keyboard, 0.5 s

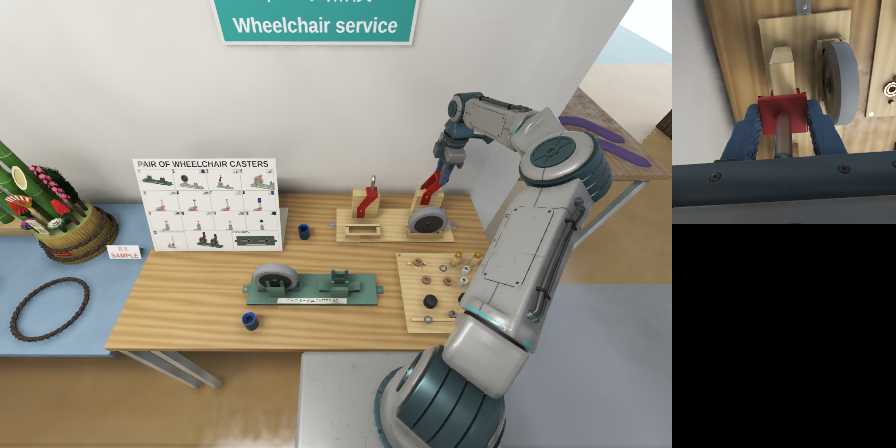R 327 606 685, 0 100 0, -1 0 -100, 40. Base. Head 0 51. Camera 799, 0 78 63, 100 0 0

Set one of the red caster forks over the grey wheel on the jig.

> a63 r82 s40 x10
